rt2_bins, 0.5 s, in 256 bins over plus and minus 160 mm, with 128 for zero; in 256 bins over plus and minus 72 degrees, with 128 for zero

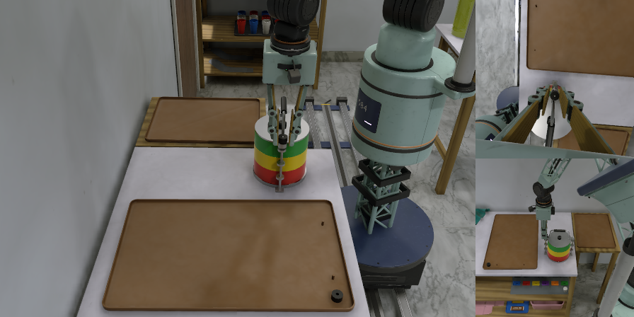R 586 244 191, 0 -1 -100, 89 -45 0, 27. Base. Camera 1088 1148 867, -31 -75 -59, -92 38 0

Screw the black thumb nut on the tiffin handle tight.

0 134 134 128 128 128 128 217 128 128 128
